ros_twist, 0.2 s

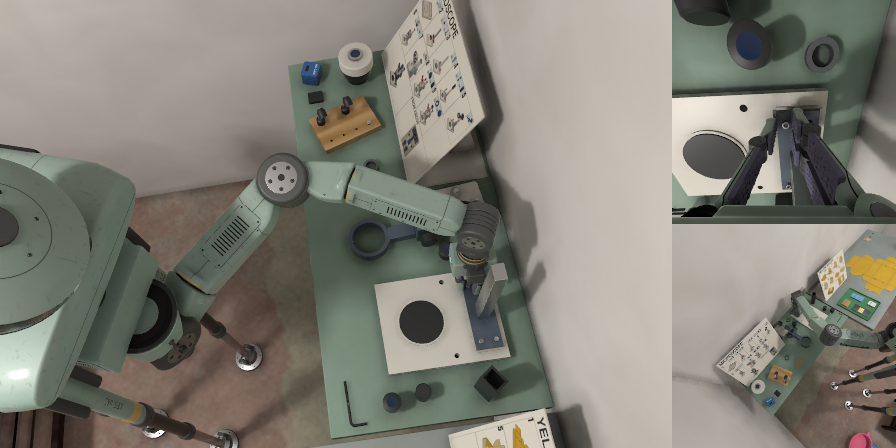R 776 262 49, 3 -8 -100, 96 29 1, 18. Base. Camera 708 -187 1295, -18 39 -90, 97 21 -10

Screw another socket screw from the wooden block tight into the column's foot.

twist: {linear: {x: 0.002, y: -0.005, z: 0.001}, angular: {x: -0.07, y: 0.22, z: 2.08}}
gripper: {position: 0.018}
cmd_vel: {linear: {x: 0.000, y: 0.000}, angular: {z: 0.00}}
